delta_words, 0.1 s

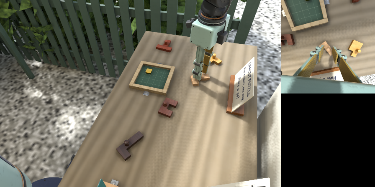R 209 628 641, 0 100 0, 66 0 76, 40. Camera 675, -5 76 65, 100 7 0

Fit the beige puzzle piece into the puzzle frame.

R down 1 close 40
